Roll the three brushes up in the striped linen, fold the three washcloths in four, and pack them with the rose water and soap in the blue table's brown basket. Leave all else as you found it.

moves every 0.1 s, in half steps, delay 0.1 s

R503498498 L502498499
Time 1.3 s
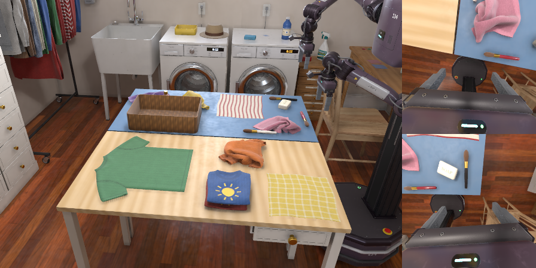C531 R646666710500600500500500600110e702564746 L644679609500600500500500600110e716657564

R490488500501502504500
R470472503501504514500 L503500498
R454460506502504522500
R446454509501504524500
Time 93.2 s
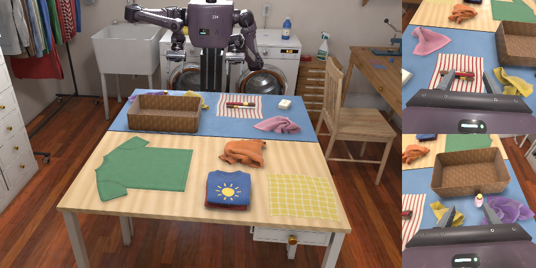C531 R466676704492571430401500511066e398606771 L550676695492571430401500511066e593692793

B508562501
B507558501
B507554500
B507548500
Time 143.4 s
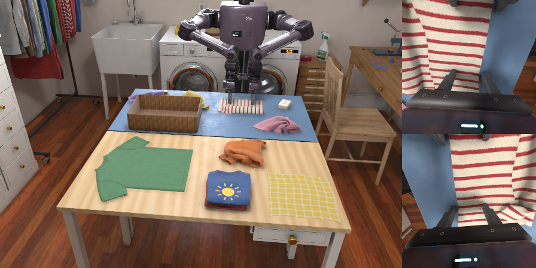C531 R544720707500600499490499401065e481621730 L577720703500600499511501599062e641617714

hold
R500500503500500500497 L500500503500500500497
hold
R501498502500500500497 L501500502500500500497
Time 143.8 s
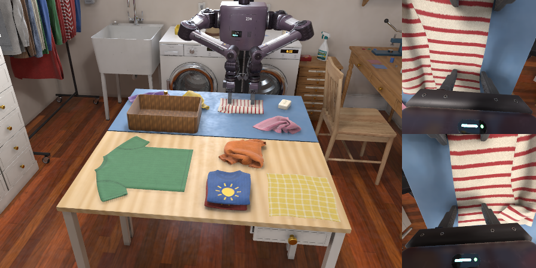C531 R544720707500600500490499401059e480621730 L577720703500600499511501599056e641617714

R501500502500500500495 L501500502500500500495
R498502501500500500495 L501502502500500500495
R498502501500500500495 L500504503500500500495
R500502503500500500495 L500504503500500500495
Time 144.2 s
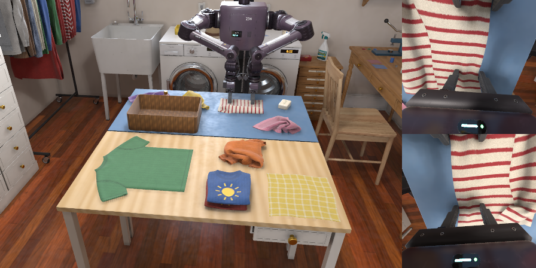C531 R544720707500600499490499401049e481621730 L577720703500600499511501599046e641617714

R500504503500500500511 L500504503500500500511
L501504502502500499500
hold
hold
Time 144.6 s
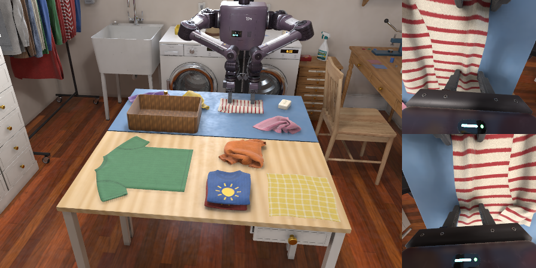C531 R544720707500600499490499401046e480621730 L577720702500600498511501599043e641617714

hold
hold
R499502498500500500496 L501502502500500500496
R499500498 L501500502
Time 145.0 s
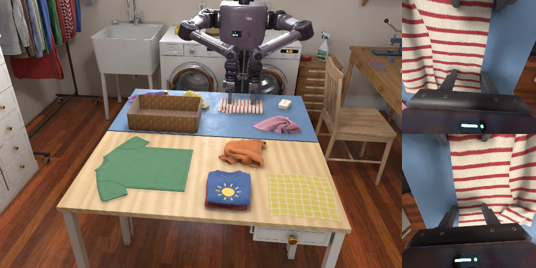C531 R544720707500600499490499401060e480621730 L577720703500600499511501599057e641617714

hold
R498498501
L501500502
R500500503 L501502502
R501502502
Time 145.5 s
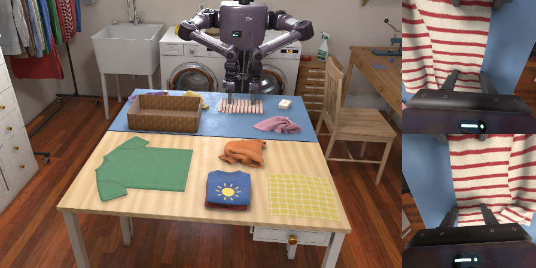C531 R543720706500600499490499401056e480621730 L577720702500600499511501599053e641617714

R501504502 L501504502
hold
L501506502
R500504503503500500500
hold
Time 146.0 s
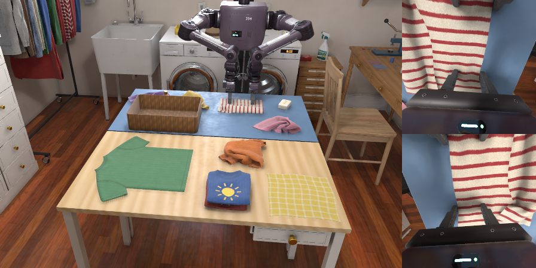C531 R543720706500600498490498401056e480621730 L577720702500600499511501599053e641617714

L501504502
hold
hold
hold
R500502503 L501506502
hold
R501504502 L501504502
hold
hold
hold
hold
L501506502
R500502503
hold
R500504503 L501504502
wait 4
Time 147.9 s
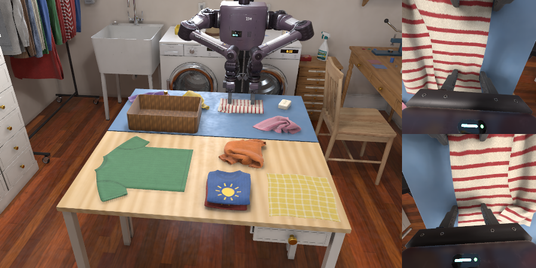C531 R543720706500600499490499401056e481621730 L577720702500600499511501599053e641617714

hold
L501506502
hold
hold
L501504502
hold
hold
hold
L501506502
hold
L501504502
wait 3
L501506502
hold
hold
L501504502
hold
R500504503500500500495 L501504502502500499495
R500504500 L500506500
hold
L501504502
hold
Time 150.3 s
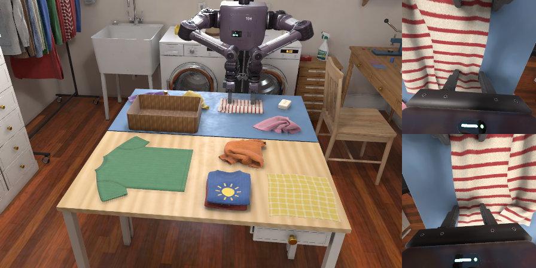C531 R543720706500600498490498401051e481621730 L577720702500600499511501599048e641617714

hold
R500504503503500500495 L501506502500500500496
hold
R500504503
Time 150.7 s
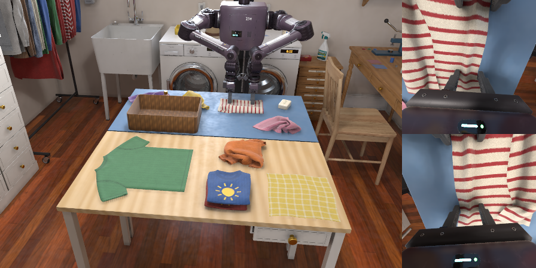C531 R544720706500600499490499401046e481621730 L577720702500600498511502599044e641617714

hold
R500506503500500500496 L501504502502500499496
R498504501
hold
hold
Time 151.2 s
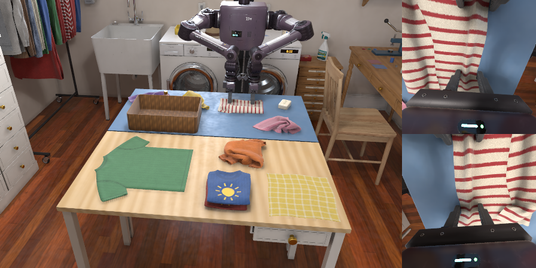C531 R543720706500600498490498401042e481621730 L577720702500600499511501599040e641617714

R498504501503500500495 L501506502500500500496
hold
L501504502502500499500
hold
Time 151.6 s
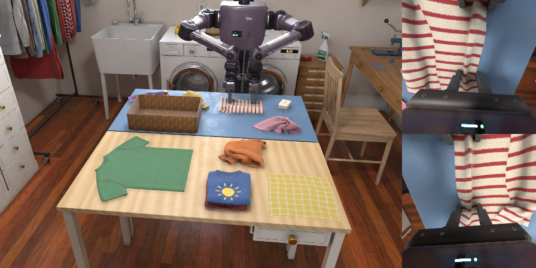C531 R543720706500600499490499401037e481621730 L577720701500600498511502599036e641617714

R498506501500500500496 L501506502502500499496
hold
R500504503 L501504502
hold
R498504501503500500496 L501506502500500500496
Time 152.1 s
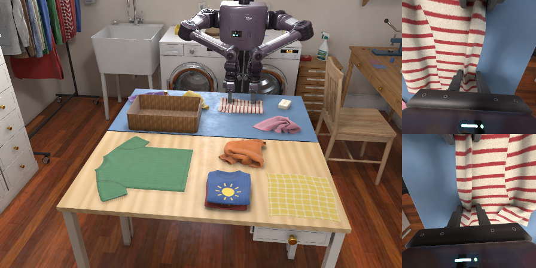C531 R543720705500600499490499401033e481621730 L577720701500600499511501599032e641617714

R500504500
L501504502502500499500
R500504503500500500500
R498504501500500500495 L501506502502500499496
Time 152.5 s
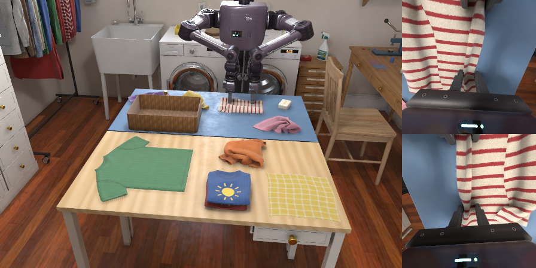C531 R543720705500600499489499401029e481622730 L577720701500600498511502599028e641617714

hold
hold
hold
R498504501500500500496 L501504502500500500495
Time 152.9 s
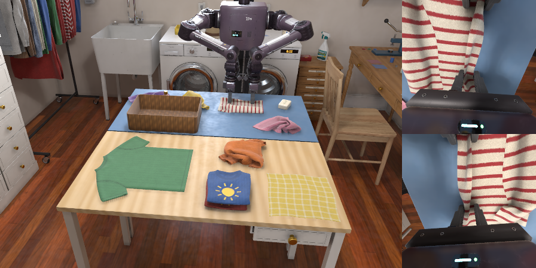C531 R543720705500600499489499401024e481621730 L577720701500600499511501599024e641617714

R500504500
L501506502
L501506502502500499500
R498504501503500500496 L501504502502500499497
hold
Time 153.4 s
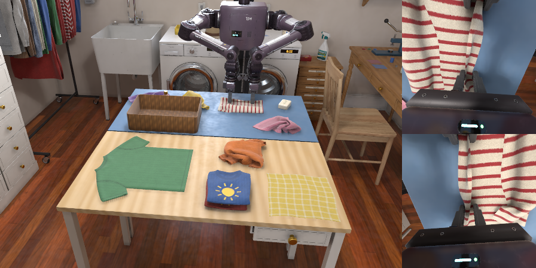C531 R543720705500600499489499401020e481622730 L577720701500600498511502599019e641617714

R498504501500500500500 L501506502
hold
R498504501500500500496 L501506502500500500496
hold
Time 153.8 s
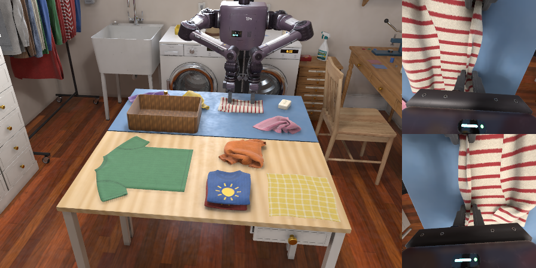C531 R543720704500600499489499401016e481622730 L577720700500600499511501599016e641617714

R498504501 L501504502
hold
R498504501500500500497 L501506502502500499497
R500504500 L501506502502500499497
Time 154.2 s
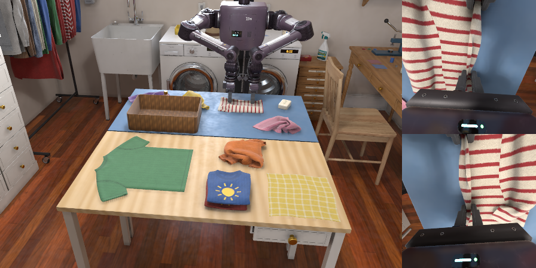C531 R543720704500600499490499401009e481622730 L576720700500600498511502599008e641617714

hold
L501504502
R500504500501500502497 L501504502500500500497
L501506502
L501506502
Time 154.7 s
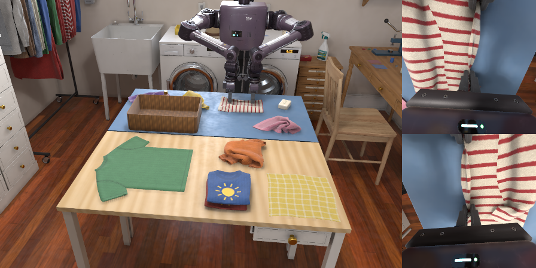C531 R543720704500600499490499401006e481622730 L576720700500600499511501599002e641617714

R498504501
L501504502502500499497
hold
hold
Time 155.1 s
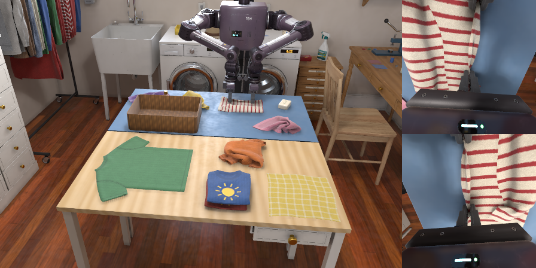C531 R543720704499600499490499401006e481621729 L576720700500600499511501599002e641617714

L501506502499500498505
hold
hold
hold
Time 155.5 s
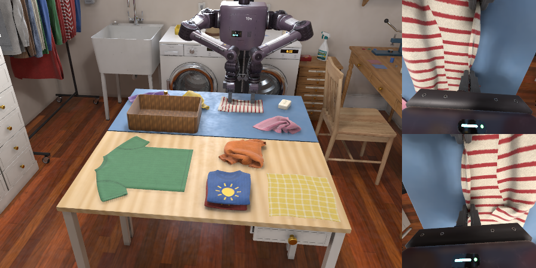C531 R543720704500600499490499401006e481621729 L576720700500600499511501599002e640617714

hold
hold
R497496500 L501496502
R499486498502500499500 L500486500503500500500
R498478497 L499478498
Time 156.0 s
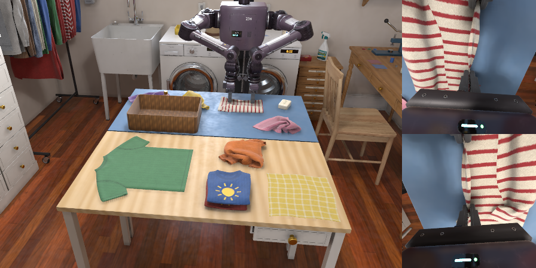C531 R543720704500600500490500401006e481621730 L577720700500600499511501599002e640617714

R497474500 L500476500
R499474498e502480499 L500474497500500500500
R499474496e506472498 L501472494
R498472491e504466499 L501472492
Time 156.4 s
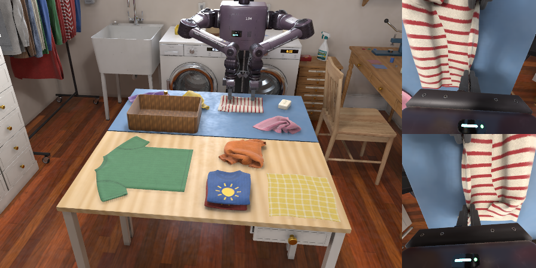C531 R543715703500600500490500401006e480618730 L576715699500600500511500599002e641614714

R498472491e503472500 L500472490
R499470488 L499468488
R499470488e507476499 L499470488
R497472487e510468500 L500472487
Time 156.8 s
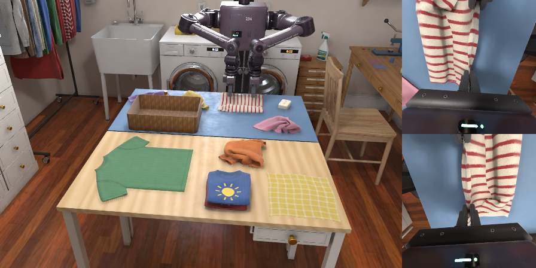C531 R543708700500600500490500401006e481612730 L576708696500600500511500599002e642611714

R499472486e508472501 L499474486e490476500
R499474486e506482501 L499476486e486470501
R497476487 L499476486e488474501
R497478487 L499476488e491482502
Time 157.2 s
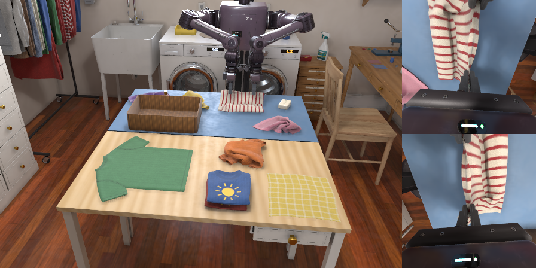C531 R542703697500600500490500401006e482606730 L576703693500600500511500599002e641606715

R497480490 L500478490
R498480491 L500480490
R498482491 L498482491
R499488496
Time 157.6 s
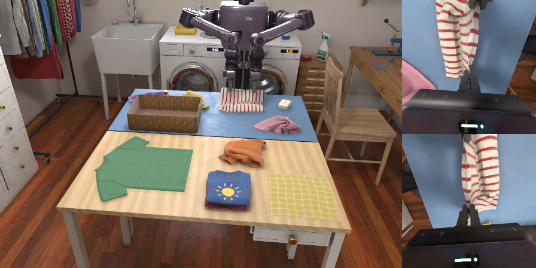C531 R542698694500600500490500401006e483604731 L575698690500600500511500599002e640603715

L500496500
hold
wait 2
R498498494 L502498496
R497498487 L501496492
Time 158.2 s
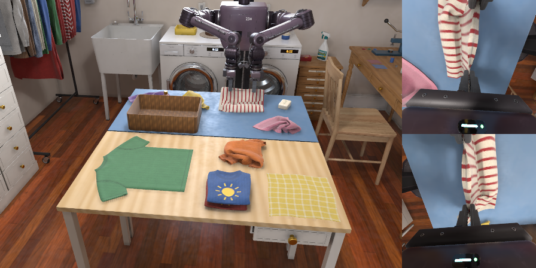C531 R542697693500600500490500401006e483603731 L575697689500600500511500599002e639602715

R498498484 L499496488
R498496484 L500496487500498500500
R499494483 L500494487
R498492481 L500492487
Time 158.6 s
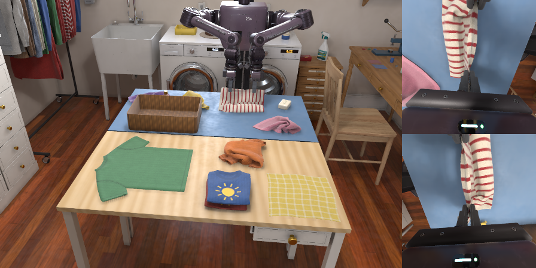C531 R542697690500600500490500401006e484603730 L575697687500600500511500599002e639602715

R497492482 L499490486
R497490482 L499490486
R497490482e518490497 L499490486
R498490481e519484498 L499488483
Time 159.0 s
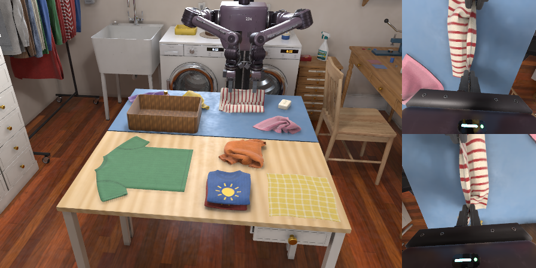C531 R541695685500600500490500401006e486603730 L575695683500600500510500599002e637601715

R498486481e519484498 L499486483
R497484482e517486499 L499484486
R498482484e514490499 L499484486e483488501
R497482487e513494497 L499484486e480484500
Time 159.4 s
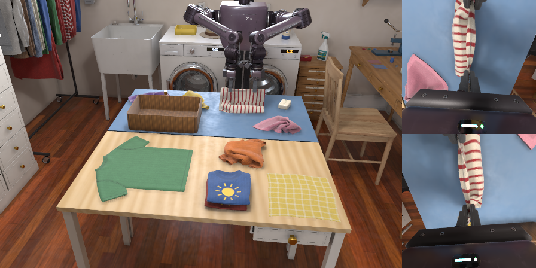C531 R541693680500600500490500401006e490599729 L574693679500600500510500599002e635600715

R497484487 L499482486e480484500
R497486487 L499484486e481486502
R497486487 L499486486
R499486488 L500486487
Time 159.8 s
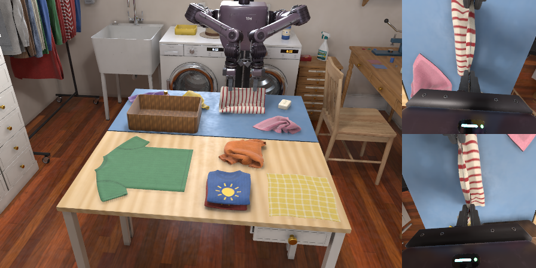C531 R540690677500600500490500401006e492597729 L574689675500600500510500599002e632596716

R499486488 L500488490
R498488491 L499488493
R499492496 L500492497
R498496501 L500496500
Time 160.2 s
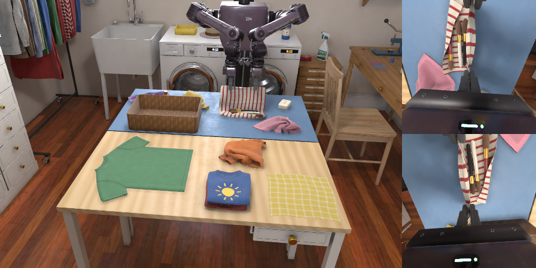C531 R540687674500600500490500401006e494597729 L574687672500600500510500599002e631595716

hold
hold
hold
hold
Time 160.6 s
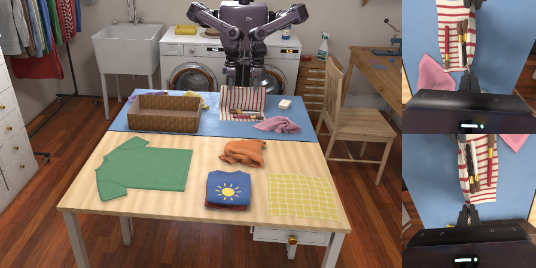C531 R540687674500600500490500401006e494596729 L573686672500600500510500599002e630595716

hold
hold
hold
R499500506 L501498504
R501502514497500500500 L503502513497500500500
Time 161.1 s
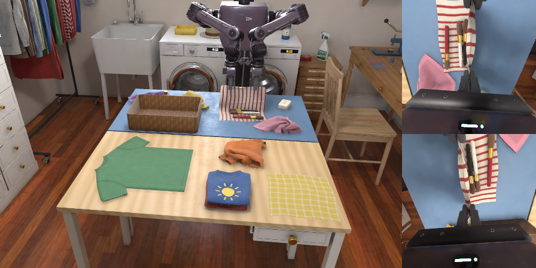C531 R540687674500600500490500401006e494597729 L573687672500600500510500599002e630595716

R503504523494502499500 L503506523494500499500
R502506529493502501500 L504506528494500499500
R501506527494500502500 L502506529494500499500
R501508527496500501500 L501508527496500501500
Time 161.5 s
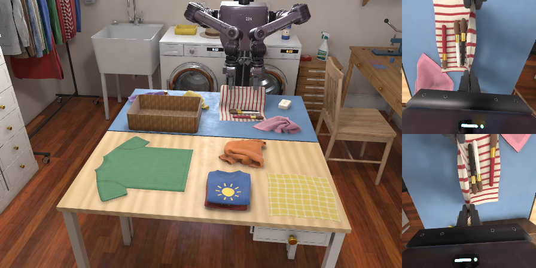C531 R540688677500600497489497401006e490597730 L574688675500600497510503599002e634595716

R502510529496500501500 L502510526496500501500
R502510529494500499500 L502510526493500501500
R502510529494500499500 L504510528493500501500
R502510529493500501500 L504512528494500499500
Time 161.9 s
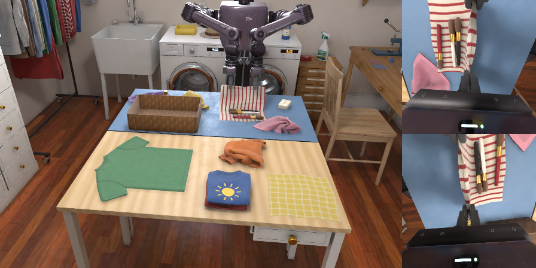C531 R541690683500600493489493401006e486597731 L574690681500600493510507599002e638596717

R502512529494500502500 L504514528494500499500
R501514527494500502500e494500502 L504514528493500501500
R502516526493500501500 L504516528494500502500
R504516528493500501500 L504518528494500502500e506504501
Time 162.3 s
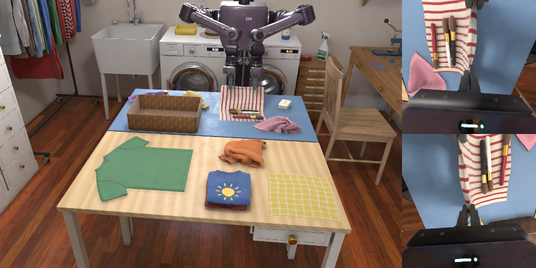C531 R541693688499599489489489401006e483598732 L575693686499599489510511599002e641597717

R502518529494500499500 L502518526493500501500
R501520527493500501500 L502518526493500501500
R501520527493500501500 L501520527493500501500
R502520529493500501500 L502520526493500501500
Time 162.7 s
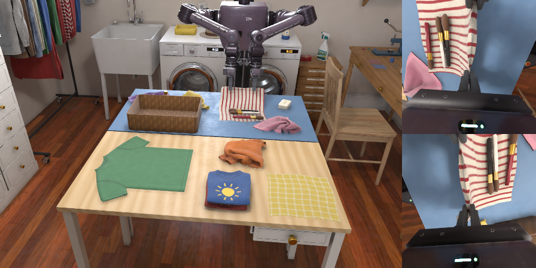C531 R542697694499599483489483402006e481599733 L576697691498599484510517598002e643598717

R502520526493500501500 L503520523492500499500
R503522523491500502500 L503522523492502499500
R500524523491500502500 L502524522491502502500
R500526523491500502500 L502524519491500502500
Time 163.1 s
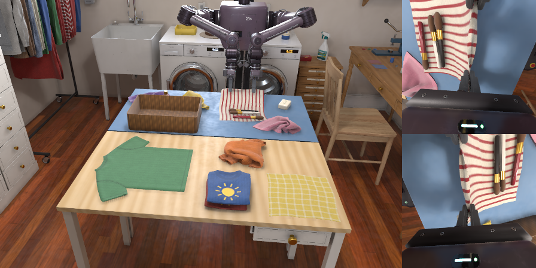C531 R543702699498597477489477403006e481601732 L576702697498597477510523597002e642600717

R503524520491500502500 L502524519490500500500
R503524520491500502500e509510493 L503526520490500500500
R502524522490500500500e508510494 L502524519491500502500
R502522522490500500500e508512494 L502522519491500502500
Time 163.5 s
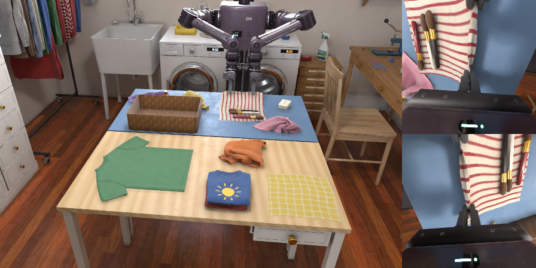C531 R543707703497596471489471405006e482604731 L576707700497596471510529595002e641603715

R502520522491500502500 L502520522490500500500
R503518523491500502500 L502518519490500500500
R500518523490500500500 L502518519490500500500
R500516523490500500500 L502516519490500500500
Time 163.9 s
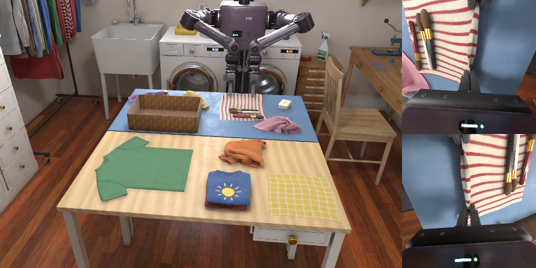C531 R544713708496593464490463407006e485607729 L577713704496593464510536593002e639607714

R501514524491500502500 L502514522491500502500
R502512526 L502510522e485506497
R504508528497500500500 L503508520497500500500
R502504529 L502504519
